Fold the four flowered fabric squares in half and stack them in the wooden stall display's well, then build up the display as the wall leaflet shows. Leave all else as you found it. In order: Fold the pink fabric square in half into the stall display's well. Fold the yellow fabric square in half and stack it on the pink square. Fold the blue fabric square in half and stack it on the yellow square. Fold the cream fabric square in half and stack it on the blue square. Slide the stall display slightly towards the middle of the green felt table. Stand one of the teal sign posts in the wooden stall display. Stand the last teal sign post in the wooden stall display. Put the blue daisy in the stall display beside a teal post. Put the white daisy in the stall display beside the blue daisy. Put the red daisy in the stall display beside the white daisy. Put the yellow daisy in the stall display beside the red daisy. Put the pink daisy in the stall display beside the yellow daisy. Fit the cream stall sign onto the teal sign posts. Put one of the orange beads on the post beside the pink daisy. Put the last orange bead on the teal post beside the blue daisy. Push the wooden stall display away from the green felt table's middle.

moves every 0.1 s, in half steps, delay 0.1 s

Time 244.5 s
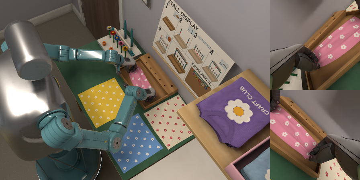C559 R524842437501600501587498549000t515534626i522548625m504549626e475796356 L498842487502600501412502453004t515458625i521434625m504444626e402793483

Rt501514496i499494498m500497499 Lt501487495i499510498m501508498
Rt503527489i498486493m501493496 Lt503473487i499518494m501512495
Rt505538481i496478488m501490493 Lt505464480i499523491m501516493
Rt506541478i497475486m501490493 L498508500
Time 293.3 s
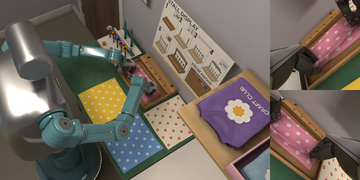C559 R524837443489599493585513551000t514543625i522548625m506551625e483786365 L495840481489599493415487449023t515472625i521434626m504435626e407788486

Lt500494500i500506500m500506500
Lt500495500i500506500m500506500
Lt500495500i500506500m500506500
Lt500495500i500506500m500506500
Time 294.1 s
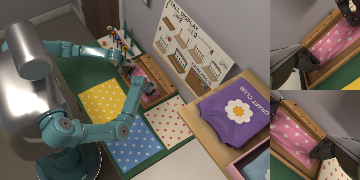C559 R524837443489599493585513551000t514543625i522548625m506550625e483786365 L495840481489599493415487449000t515462625i521447627m504448626e407788486

Lt501486496i499510497m500504498
Lt503473489i497518492m501508495
Lt505461479i496527486m501513492
Lt505461479
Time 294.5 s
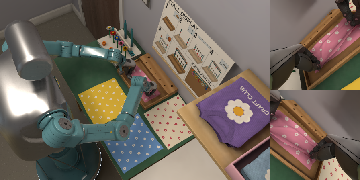C559 R524837443489599493585513551000t514543625i522548625m506550625e483786365 L495840481489599493415487449000t515461626i522449626m504450626e407788486

hold
hold
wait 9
R500494500 L502496500502500500500
R500490500502500498500 L502488502504500497500
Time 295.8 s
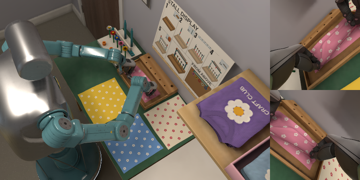C559 R524837443489599493585513551000t514543625i522548625m506550625e483786365 L495840481489599493415487449000t514460625i522450626m505450626e407788486

R500484500503500495500 L505480503503500495500
R500482498505500493500 L505474503503500493500
R500478498505500493500 L507472503505500493500
R500478498503500493500 L507472503505500493500
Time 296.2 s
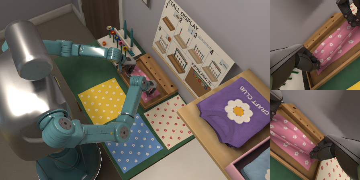C559 R524834443493600496585509552000t514543625i522548625m506550625e483786363 L496836482493600495415492448000t514460625i522450626m505450626e407788487

R500478500503500493500 L507472503505500493500
R500480500505500493500 L507472503503500495500
R500482500503500493500 L506476501503500495500
R500484500503500495500 L506478501503500495500
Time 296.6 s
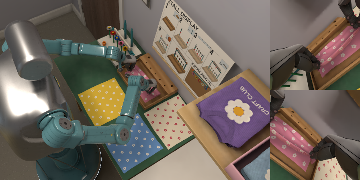C559 R524829443497600499586503552000t514543625i522548625m506551625e484787361 L498830483497600499415497448000t514460625i522450626m505450626e407787488

R500486500 L504484501503500495500e499492508
R500490500502500498500 L502488502
hold
hold
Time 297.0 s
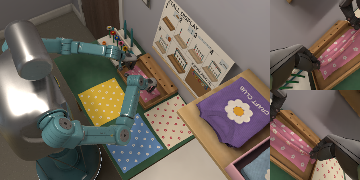C559 R524827443499600500586500552000t514543625i522548625m506551625e484786360 L499827483500600500414500448000t514460625i522450626m505450625e407786489

hold
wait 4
R498490500502500498500 L500490500502500498500
R498480500503500495500 L500480500503500495500
R498468498503500493500 L498468502503500493500
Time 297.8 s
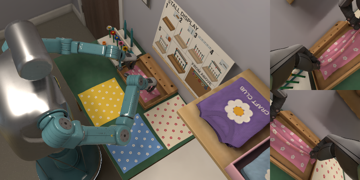C559 R524825443501600501586499552000t514543625i522548625m506551625e484787360 L499826483501600501414501448000t514460625i522450626m505450625e407786490

R497460496503500493500 L498458502503500493500
R497450496505500491500 L498448500505500493500
R495446497506500491500e512490488 L498444498506500491500
R495444497506500491500 L498442498506500489500
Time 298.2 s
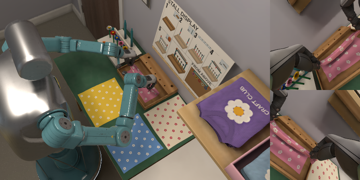C559 R524816443506600504585493552000t514543625i522548625m506551625e485786358 L499816483506600504415507448000t514460625i522450626m505450625e406784491

R493444497506500489500 L498442500506500491500
R493440497506500489500 L498442500506500491500
R493438495505500491500 L498438498505500491500
R491434494505500491500 L493434495505500491500
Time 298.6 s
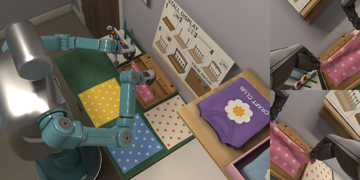C559 R523804442514599509584484551000t514543625i522548625m506551625e487784356 L498804483514599509415516449000t514460625i522450626m505450625e406783494

R487430494505500491500 L489430494505500491500e507480515
R486432492506500491500 L484432491506500491500e507480515
R484436491506500491500 L482436489506500491500e506482511
R481450487505500491500 L481450487505500491500
